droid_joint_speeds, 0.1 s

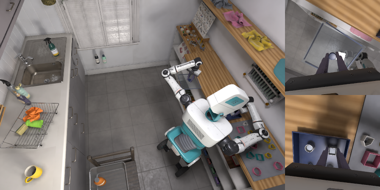R joints 85 15 -82 76 -96 95 -99, 521 -53 25, 0 0 -100, -36 -93 0, 32. L joints 120 88 -92 113 103 -116 43, 321 440 168, -1 0 -100, 25 -97 0, 29. Torso joints 315. Base. Camera -685 -136 1408, 33 45 -83, 84 -54 4

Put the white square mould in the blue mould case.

[-0.01, 0.02, 0.01, 0.03, 0.00, -0.01, 0.01, 0.63, 0.00, 0.00, 0.00, 0.00, 0.00, 0.00, 0.01, 0.85, 0.000, 0.000, 0.000, 0.00]
